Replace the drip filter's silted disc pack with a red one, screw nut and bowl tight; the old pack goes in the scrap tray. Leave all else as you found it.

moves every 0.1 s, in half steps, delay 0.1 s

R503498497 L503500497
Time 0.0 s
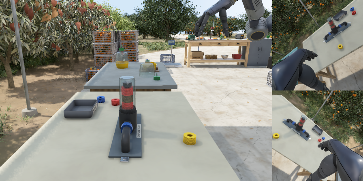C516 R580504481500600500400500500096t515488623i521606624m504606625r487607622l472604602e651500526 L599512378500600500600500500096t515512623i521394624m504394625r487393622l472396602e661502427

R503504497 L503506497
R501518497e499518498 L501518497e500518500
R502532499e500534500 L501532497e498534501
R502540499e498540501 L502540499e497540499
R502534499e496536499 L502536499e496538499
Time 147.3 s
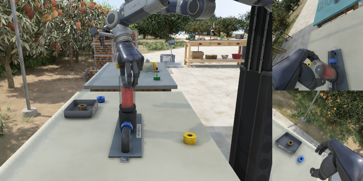C516 R470518520500600500400500504050t515514624i524579625m506580625r490540566l479540559e542467584 L492544434500600500458500591049t515487624i524423625m506423625r490457556l478459551e537464415

L502500499501564502500
L502500499500590500500
L502500499500600500500
L502500499500600500500
L502500499500602500500e524484423
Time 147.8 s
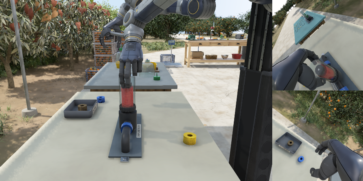C516 R471518520500600500400500504050t515514624i524579625m506580625r490540566l479540559e542467584 L492544434500600500522500598049t515487624i524423625m506423625r490457556l478459551e540456406

L502500499500602500500
L504500499500602500500
L504500501500602500500e543504409
L504500501502600499500
L506500498502598499500e547492435
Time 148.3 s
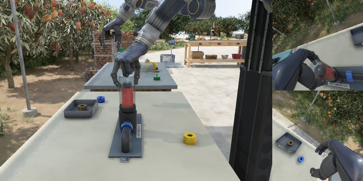C516 R470518520501600500400501504050t515514624i524579625m506580625r490540566l479540559e542467584 L492544434500600499593500536049t516487624i524422625m506423625r490457556l478459551e549452383

L506500500501580502500
L506500500500558500500
L506500498501548497500
L506500498502548499500
L505500496500546500500
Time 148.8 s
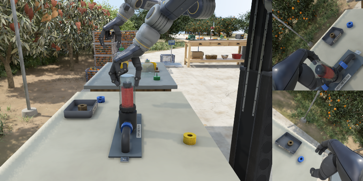C516 R470518520501600500400501504050t515514624i524579625m506580625r490540566l479540559e543467585 L492544434500600499594500466049t515487624i524422625m506423625r490457556l478459551e557450373

L505500496500542500500e515560460
L505500496501542497500e519596448
L505500496501542497500e516604459
L505500496499546498500e512610473
L505498496499558498500e508624491
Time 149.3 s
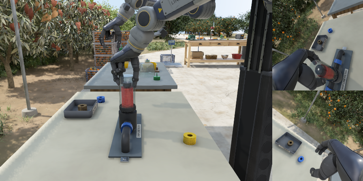C516 R470518520500600500400500504050t515514624i524579625m506580625r490540566l479540559e542467585 L492544434499600499574500433049t516487624i524422625m506423625r490457556l478459551e562466363

L505498496501572497500e495624516
L505500496501584497500e473592542
L505500494499594498500
L505500494499600496500
L505500494499602496500i496528492e424488593
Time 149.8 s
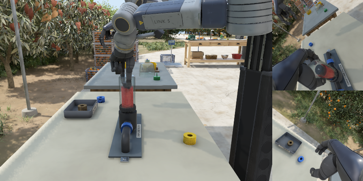C516 R471518520500600500400500504050t515514624i524579625m506580625r490540566l479540559e543466585 L492544434498600499508500400049t516487624i524422625m506423625r490457556l478459551e557491369

L505500494499588496500t501472495i498515498m501513497
L505500494499560498500t501500500i501500500m500501500
L505500494499532498500t500502500i501499500m500499500
L505500494499510498500t500503500i500498500m500498500
L505500496499492498500t499503500i500498500m500498500
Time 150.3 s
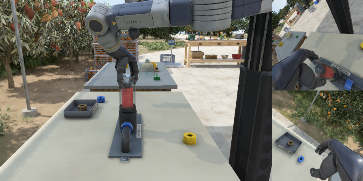C516 R470518520500600500400500504050t515514624i524579625m506580625r490540566l479540559e542467584 L492544434499600500444500417054t517488624i524419626m506420626r490457556l478459551e545488387

L506500498499476498500t499508499i500494500m500494500r500501502l500501501e507498481
L506500498499452496500t499506500i500492500m501492500r500504504l500502505
L506500498499422498500t499502500i500494500r500501505
L506498498500404500500t499498501i500501500m501500500r500501503e564516417
L504496499503398501500t500497500m500503500r500499504l501500502
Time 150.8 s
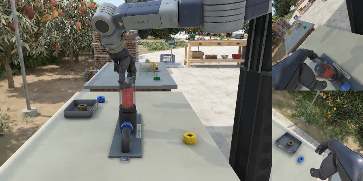C516 R470518520501600500400501504050t515514624i524579625m506580625r490540566l479540559e542467584 L492544434500600499477499403070t515496624i524410626m506411626r490459560l478461555e551490376

L504498501503404501500t500498500i500503500l501500502e555492441
L505498503502416499500r500499503
L503498503502422499500r500500502l500500502
L501498502503426501500e513458481
L503498501501432502500r500501501l500500502e505468490
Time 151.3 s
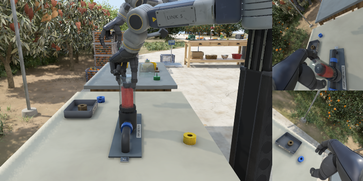C516 R471518520500600500400500504050t515514624i524579625m506580625r490540566l479540559e542467584 L492544434500600499559499419064t515493624i524414626m506414626r490458564l479461558e564486361

L504500501500434500500r500501501
L504500499501430497500r500501501
L502498499500426500500
L500498500501422502500e466506532
L500498500501412502500
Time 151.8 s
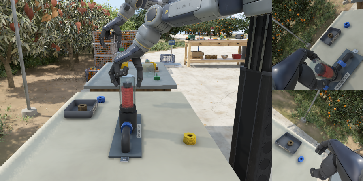C516 R471518520500600500400500504050t515514624i524579625m506580625r490540566l479540559e542467584 L492544434501600500594499466064t515492624i524414626m506414626r490460566l478461560e563482362

L502500499500402500500e444516562
L502500499500398500500
L500498500500398500500e442518583
L502500499499398498500
L504500499499396498500e457520589
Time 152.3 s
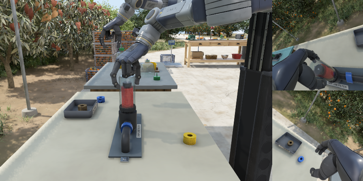C516 R470518520500600500400500504050t515514624i524579625m506580625r490540566l479540559e542467584 L492544434499600501581500559064t515492624i524414626m506414626r490460566l478461560e549486379

L506502498499396498500e462504587
L506502498499398498500e465474582
L504500499500398500500e468450579
L502496499500402500500t500496500i500503500m500504500e475452575
L502494499500428500500t500495500i500504500m500505500
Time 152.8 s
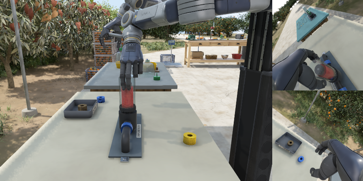C516 R470518520500600500400500504050t515514624i524579625m506580625r490540566l479540559e542467584 L492545434500600500505500600064t515492624i524414626m506414626r490460566l478461560e539483401

L504496499500456500500i500504500m500505500
L505500496500480500500t500496500i500504500m500505500
L503500497500494500500t500501500i500505500m500506500
Li500505500m500501500
Lt500499500i500501500m500501499
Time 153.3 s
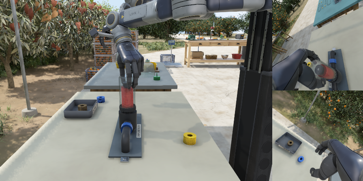C516 R471518520500600500400500504050t515514624i524579625m506580625r490540566l479540559e542467584 L492544434500600499457501590054t515489624i524420626m506420626r490460566l478461560e537481409

L502500499501504502500t502479497i499508498m500510497r500500499l501500499e500492500
L502500499501516502500t503460490i498518496m499519494r500500497l501500497
L502500499500532500500t505449482i497525494m499525491
L503498497500562500500r500500497l501500497
L503498497500588500500t505450482i497527494m500527491r500500497e510472446
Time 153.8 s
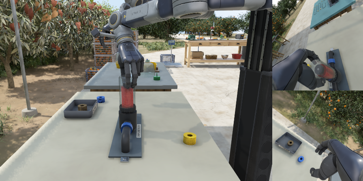C516 R470518520501600500400501504050t515514624i524579625m506580625r490540566l479540559e542467584 L492544434500600500469500595050t515486624i524421625m505421625r490460563l479461557e537479407

L503500497500600500500r500500497l500500498
L503500497500602500500t504450481i498527493r500500497l500500498e522468430
L504500499500602500500
L504500499500602500500r500499497l500499498e534470428
L504500499500602500500
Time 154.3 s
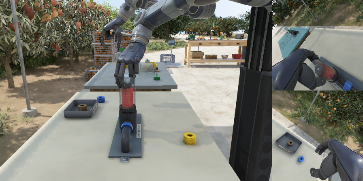C516 R471518520500600500400500504050t515514624i524579625m506580625r490540566l479540559e542467584 L492544434500600500558500582049t515487624i524422625m505422625r491460559l479461554e542472389

L504500499500602500500e549476424
L504500499500602500500r499499499l500499498
L504500499500598500500e552484438
L506500498500584500500e540474460
L506500498502568499500r500498499e524472482
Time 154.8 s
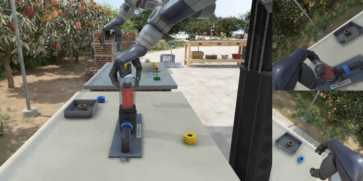C516 R470518520501600500400501504050t515514624i524579625m506580625r490540566l479540559e542467584 L492544434500600499600500498049t515486624i525422625m506422625r490459557l478459551e556465369

L506500498502560499500
L503500497502556499500
L503500497500554500500
L503500497500552500500e510564480
L503500497502552499500e512594479
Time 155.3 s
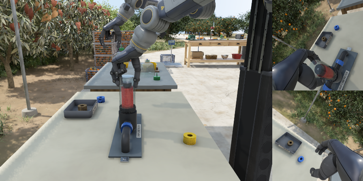C516 R470518520500600500400500504050t515514624i524579625m506580625r490540566l479540559e543467585 L492544434500600499582500442049t515486624i525422625m506422625r490457556l478459551e561463364

L503500497501560497500e508620493
L501498497499570498500e497624516
L503500497500578500500e480600538
L503500497499590498500
L503500497499600498500
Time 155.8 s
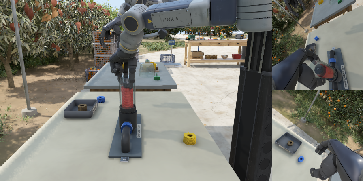C516 R471518520500600500400500504050t515514624i524579625m506580625r490540566l479540559e542466584 L492544434499600499533500406049t515486624i525422625m506422625r490457556l478459551e562490365

L503500497501602497500
L503500497499596498500t502463490i497519496m500519494
L503500497499572498500t500489499i499506500m500506499e449476577
L503500497500542500500t500501500i500499500m500499500
Lt500502500i501498500m500498500
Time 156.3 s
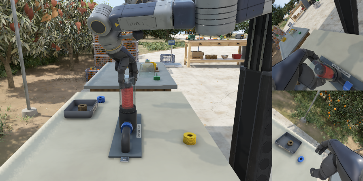C516 R470518520500600500400500504050t515514624i524579625m506580625r490540566l479540559e542466584 L492545434500600500450500414051t515487624i524421625m505421625r490457556l478459551e546489385

L503500497500498500500t500503500i500497500m500497500
L503500497499484498500t500504500i500497500m500497500
L504500499500464500500t500507500i499491500m501492500r500501502l501502502
L504498499498434501500t500504500i499493500r500502506l500502505e541514437
L504498499500410500500t500501500i499498500m501497500r500501504l500501504
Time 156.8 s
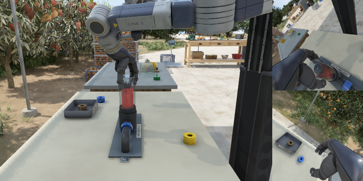C516 R470518520500600500400500504050t515514624i524579625m506580625r490540566l479540559e542466584 L492545434500600500456500410063t515492625i525415626m506415626r490457556l479459551e547490383

L504498499501400502500t500499500i500503500m500502500r500503504l500500503e566516423
L504498499501400502500t500498500r500502504l500499503e561500433
L504498501503410501500i500502500
L503498501503418501500l500500502
L503498501502422499500r500499502
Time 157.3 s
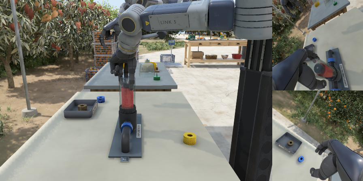C516 R471518520500600500400500504050t515514624i524579625m506580625r490540566l479540559e543467584 L492545433500600499541499409064t515493624i524414626m506413626r490461564l478460557e563492364

L503498501502426499500l501500501
L503498501500428500500l501500501
L504500499500428500500
L502500499500424500500l500501501
L500498500500420500500
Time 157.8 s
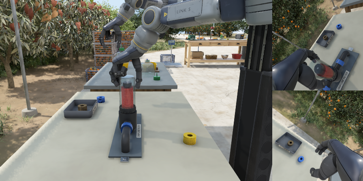C516 R471518520500600500400500504050t515514624i524579625m506580625r490540566l479540559e542467584 L492545434500600499591499458064t515492624i524414626m506413626r490460566l479460559e565485361

L500498500501410502500
L502498499501400502500e446518561
L502498499500398500500
L500498500500398500500e441516586
L502502499499396498500
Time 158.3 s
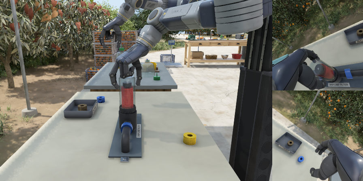C516 R470518520500600500400500504050t515514624i524579625m506580625r490540566l479540559e542466584 L492544434499600500591500542064t515492624i524414626m506413626r490460566l479461560e553490374

L504500499499396498500e455516592
L506502498499398498500e458488587
L506502498499398498500e460456580
L504498499499398498500e467446575
L504496499500402500500t500496500i500504500m500504500e475452569
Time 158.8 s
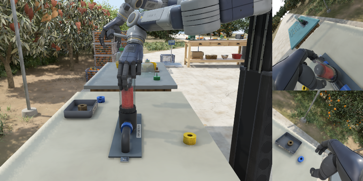C516 R470518520500600500400500504050t515514624i524579625m506580625r490540566l479540559e542466584 L492545434500600500515500599063t515492624i524414626m506413626r490460566l479461560e541489397

L504496499501426502500m500505500e486470548
L502496499501456502500t500496500i500505500m500505500
L501498497500480500500t500496500i500505500m500505500
L503500497t500496500i500505500m500506500
Lt501492500m500504499
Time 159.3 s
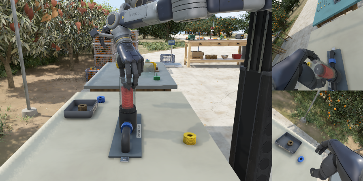C516 R470518520500600500400500504050t515514624i524579625m506580625r490540566l479540559e542466584 L492544434500600500458500591055t514489624i524419626m506419626r490460566l479461560e537483409

Lt503472495i499512498m500512496r500500498l500499498
Lt505455486i498521495m499520493r500500497l501500497
Lt505450482i497524494m499523492r500500497l501499497
L504500499500508500500t505449480i497527493m500526491r500500497l501499497e501494497
L505500496500522500500r500500497e501488489
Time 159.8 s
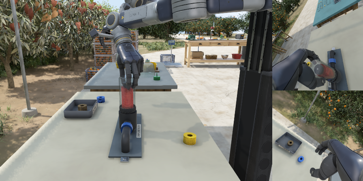C516 R470518520501600500400500504050t515514624i524579625m506580625r490540566l479540559e542466584 L492545434500600500459500591050t515486624i524421625m505421625r490460563l479460557e537483409

L503500497500546500500r500500497l500500498
L503500497500576500500r500500497l500500498
L503500497500596500500e511472442
L503500497500602500500r500499497l500499498
L503500497500602500500e523470432
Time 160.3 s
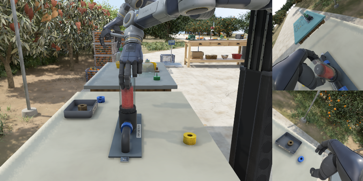C516 R471518520500600500400500504050t515514624i524579625m506580625r490540566l479540559e542467584 L492545434500600500512500599050t515486624i525421625m506421625r490460559l479460553e539478399

L503500497500602500500
L503500497500602500500r499499499l500499499e540472420
L503500497500600500500
L501500497500600500500e552478425
L503500497500602500500r500498499
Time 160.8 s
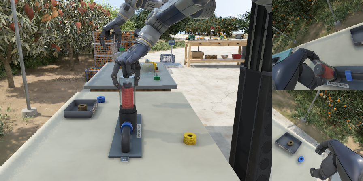C516 R470518520501600500400501504050t515514624i524579625m506580625r490540566l479540559e542466584 L492545434501600500593500536050t515486624i525421625m507421625r490458556l478458551e548470378

L503500497501594502500e548480447
L503500497502576499500e534468468
L503500497502564499500
L503500497502560499500e517486486
L503500497500558500500
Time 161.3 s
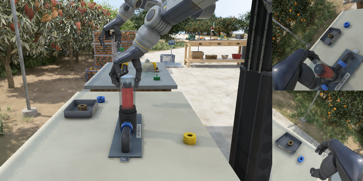C516 R470518520501600500400501504050t515514624i524579625m506580625r490540566l479540559e542467584 L492545434500600499592499460050t515485624i525421625m507420625r490457556l478458551e560463365

L501500497500554500500
L501500497502552499500e512578479
L501500497502558499500e512610486
L501500497500570500500e500622508
L501500497500578500500e486604529
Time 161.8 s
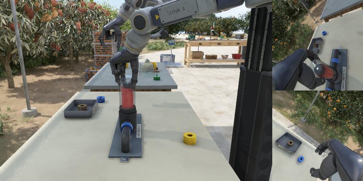C516 R471518520500600500400500504050t515514624i524579625m506580625r490540566l479540559e542466584 L492545434500600500557500418050t515485624i525421625m507420625r490457556l478458551e563477361

L501500497500586500500
L503500497498596501500
L503500497498602501500
L503500497500602500500t504457486i497524495m499523493e428480592
L504500499500580500500t501481497i499510499m500510498
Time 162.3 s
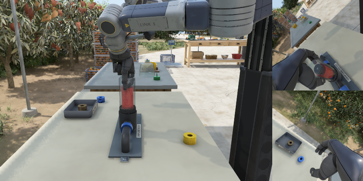C516 R470518520500600500400500504050t515514624i524579625m506580625r490540566l479540559e542466584 L492545434500600500473500404050t515485624i525421625m506421625r490457556l478458551e552491375

L504500499500552500500t500501500i500499500m500499500
L503500497500524500500t500501500i500498500m501498500
L503500497498504501500t500502500i500497500m500497500
L503500497498486501500t500502499i500496500m500496500
L503498497501470502500t500509499i500492500m500491500r500502504l500502502
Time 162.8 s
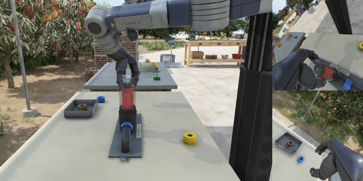C516 R471518520500600500400500504050t515514624i524579625m506580625r490540566l479540559e542466584 L492545434500600499445500417056t516489624i525418625m506418625r490457556l478458551e544488387

L504498499501444502500t500506500i499495500m500493500r500501503l500501503e534512443
L504500499500416500500t500502500i499500500m500498500r500502507l501502505
L503500497500402500500m500503500r500500504l500501503e567512418
L503498497501398502500t500498500r500500504l500500503
L504496499503406501500t500498500r500500502l500500502e552488444
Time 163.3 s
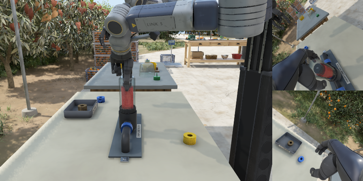C516 R471518520501600500400500504050t515514624i524579625m506580625r490540566l479540559e542467584 L492546433500600499511499401065t515494624i524414625m506413625r490459562l478460556e556491371

L505496503503418501500r500500502
L503498501501424502500l501500501
L503500501502430499500r500501501l501500501
L502500499502432499500r500501501
L502500499500432500500r500501501l500501501
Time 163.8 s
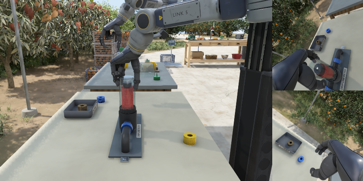C516 R471518520500600500400500504050t515514624i524579625m506580625r490540566l479540559e542466584 L492545434500600500572500430063t516492624i524414625m506414625r490459565l479460558e565484361

L503498501500430500500
L502498499500426500500
L502498499501420502500
L500498500501408502500
L500500500500400500500e441518567
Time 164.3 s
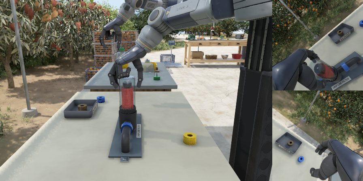C516 R471518520500600500400500504050t515514624i524579625m506580625r490540566l479540559e542466584 L492545434500600500600500501063t516492624i524414625m506414625r490460566l478461559e560483365

L502500499500398500500
L502498499500396500500e444520587
L502498499499396498500
L504500499499398498500e459520590
L506502498499398498500e464496585
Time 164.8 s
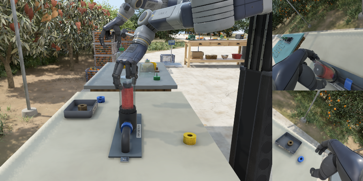C516 R470518520500600500400500504050t515514624i524579625m506580625r490540566l479540559e542467584 L492545434500600500555500583063t516492624i524414625m506414625r490460566l478461559e546489385

L506502498499398498500e466466580
L504500499500398500500e470448577
L502496499500408500500t499493501i500505500m500505500e479464567
L502496499500436500500
L503498497500464500500t500495500i500505500m500505500
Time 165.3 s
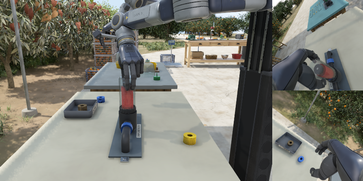C516 R470518520500600500400500504050t515514624i524579625m506580625r490540566l479540559e542466584 L492545434500600500468500595057t515489624i524417625m506416625r490460566l478461559e538482406

L505500496500484500500t500501500i499500500m500505500e499498511
L503500497t501497500i499502500m500502500
Lt503475496i499512499m500510498r500500498l501500499
Lt505457487i499521496m499518494r500500497l501500497
Lt506450481i498525494m499523492r500500497
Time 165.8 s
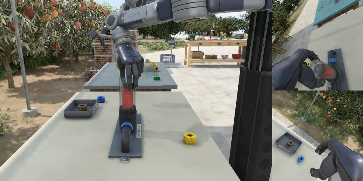C516 R471518520500600500400500504050t515514624i524579625m506580625r490540566l479540559e542466584 L492545434500600500458500591052t514487624i524420626m507420625r490460565l479461559e537482409

Lt506452482r500500497l501500497
L503498495501512502500t506450481i497528494m499526492r500500497
L503498495501528502500i498528493r500500497l501499498
L503498497500556500500i498528493r500500497l500500498
L503500497500584500500e508474451
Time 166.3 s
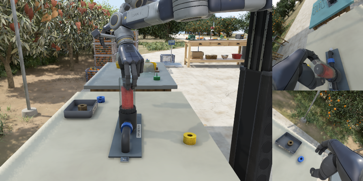C516 R471518520500600500400500504050t515514624i524579625m506580625r490540566l479540559e542466584 L492545434500600500473500596050t514486625i524421625m505421625r490460560l479461554e537482407

L501500497500600500500t506449480r500499498l500500498
L501500497500602500500
L501500497500602500500e525472427
L501500497500602500500r499499499l500499499
L501500497500602500500e542470420
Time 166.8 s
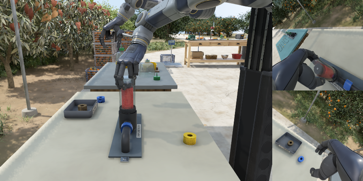C516 R471518520500600500400500504050t515514624i524579625m506580625r490540566l479540559e542466584 L492545434500600500562500578050t514486625i524421625m505421625r491459558l479460552e542475390

L503500497500602500500
L503500497500602500500m500524492r500499499l500499499e552478427
L504500499500602500500
L504500499503590501500e544474455
L504500499502572499500e528466476
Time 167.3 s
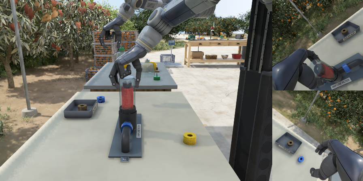C516 R470518520500600500400500504050t515514624i524579625m506580625r490540566l479540559e542466584 L492545434501600499600499502050t515486625i524421625m506421625r490458556l478459551e555468369

L504500499502564499500
L504500499502556499500
L504500499502544499500e506504494
L504500499500536500500
L504500499500536500500
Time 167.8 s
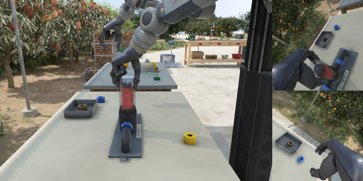C516 R470518520500600500400500504050t515514624i524579625m506580625r490540566l479540559e542467584 L492545434500600499583500444050t515486625i524420625m506421625r490458556l478459551e561463364

L504500499502536499500
L503500497502536499500
L504500499500536500500e501546497
L504500499500536500500
L504500499500538500500
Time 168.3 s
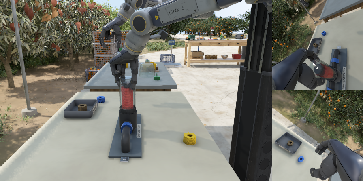C516 R470518520500600500400500504050t515514624i524579625m506580625r490540566l479540559e542466584 L492546434500600500562500421050t515485625i524420625m506421625r490458556l478459551e563475362

L504500499500538500500e489530512
L504500499500538500500
L506500498500538500500
L506500498500538500500t502450480r500499499l500499500
L506500498500538500500
